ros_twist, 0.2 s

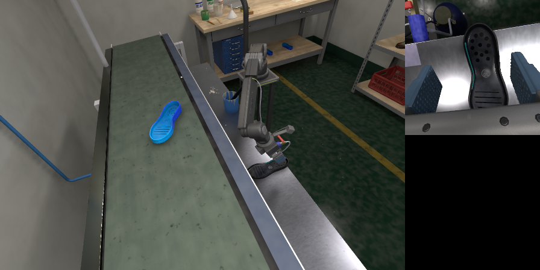R 201 539 91, -47 -1 -88, -2 100 0, 87. Camera 566 1029 802, -11 -71 -70, -95 29 -14

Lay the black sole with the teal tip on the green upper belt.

twist: {linear: {x: -0.006, y: 0.001, z: -0.015}, angular: {x: 0.00, y: 0.01, z: 0.05}}
gripper: {position: 0.087}
